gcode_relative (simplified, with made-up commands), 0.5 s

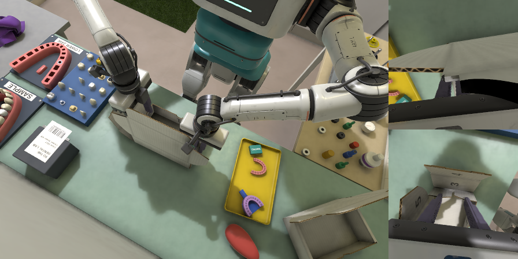R 476 -113 892, 0 13 -99, -100 -6 -1, 60. L 460 94 855, 0 1 -100, 7 -100 -1, 10. Camera 705 143 1541, -39 -13 -91, -49 87 9

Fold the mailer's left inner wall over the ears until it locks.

T1 G91 G1 X0.0 Y0.0 Z0.0 A0.0 B0.0 C0.0 S59.3
T2 G91 G1 X0.4 Y0.8 Z-1.1 A0.0 B0.0 C0.0 S12.5
